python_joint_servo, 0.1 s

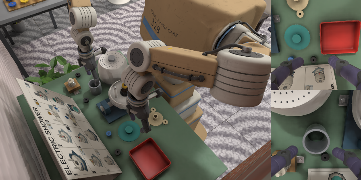R joints 113 11 -119 101 -62 15 89, 385 -137 101, 0 0 -100, 1 100 0, 55, tips 0 -37 146, 0 34 146. L joints 125 24 -115 111 -70 24 84, 371 201 185, 0 0 -100, 0 100 0, 39, tips 0 28 146, 0 -27 147. Torso joints 463. Base. Camera 565 477 831, -33 -49 -80, -83 56 0
right.servo_j([1.968, 0.193, -2.074, 1.761, -1.081, 0.266, 1.551])
right.gripper.move(0.055)
right.move_thumb(0.000, -0.037, 0.146)
right.move_index(0.000, 0.034, 0.146)
left.servo_j([2.185, 0.421, -2.009, 1.933, -1.215, 0.426, 1.466])
left.gripper.move(0.039)
left.move_thumb(0.000, 0.028, 0.146)
left.move_index(0.000, -0.027, 0.147)
torso.move(0.463)
base.move(0.000, 0.000, 0.000)

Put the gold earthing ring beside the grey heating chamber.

right.servo_j([2.091, 0.182, -2.019, 1.784, -1.126, 0.392, 1.587])
right.gripper.move(0.057)
right.move_thumb(0.000, -0.038, 0.146)
right.move_index(0.000, 0.037, 0.146)
left.servo_j([2.186, 0.421, -2.009, 1.933, -1.216, 0.427, 1.466])
